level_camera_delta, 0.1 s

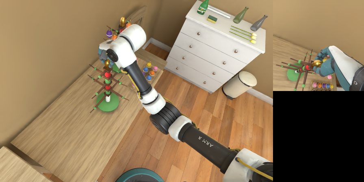R -50 502 447, 0 100 0, -72 0 69, 22, tips 15 28 124, 24 64 125, 7 66 126, -10 41 58, -21 39 53. Base. Camera 904, 14 84 52, 99 -16 0

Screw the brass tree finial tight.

R500501500500558499485t501510497i499494499m500493497r500500499l500501499 B500500500
